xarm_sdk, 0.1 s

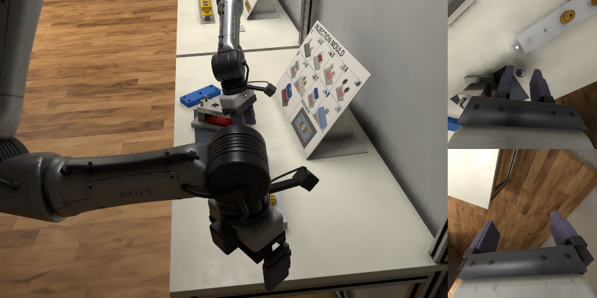R 308 -429 275, 8 4 -100, 71 -70 3, 94. L 263 123 128, 25 -14 -96, -48 -88 0, 33. Base. Camera 327 -777 738, -11 78 -61, 99 11 -4
right.set_servo_cartesian([307.9, -429.0, 275.0, 178.1, -5.0, 45.6])
right.set_gripper_position(850)
left.set_servo_cartesian([262.8, 123.4, 128.1, 180.0, -16.7, -28.9])
left.set_gripper_position(297)
base.move(0.0, 0.0, 0.0)

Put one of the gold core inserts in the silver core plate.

right.set_servo_cartesian([307.8, -428.9, 275.0, 178.2, -5.1, 45.6])
left.set_servo_cartesian([286.7, 77.3, 128.1, 180.0, -16.7, -31.4])
base.move(0.0, -0.1, 0.0)
